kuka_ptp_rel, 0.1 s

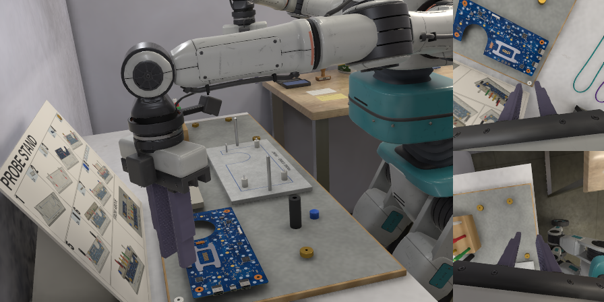R joints 104 78 -87 121 101 -103 -35, 352 -348 164, 0 0 -100, -98 18 0, 36. L joints 101 42 -110 41 -74 88 -143, 587 464 107, -1 -1 -100, -63 77 0, 30. Torso joints 309. Base. Camera 550 1031 461, -7 -93 -35, -99 11 -9

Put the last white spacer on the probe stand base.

L: PTP_REL {A1 -1.61, A2 -0.35, A3 0.21, A4 -1.05, A5 0.07, A6 -1.32, A7 -0.62}
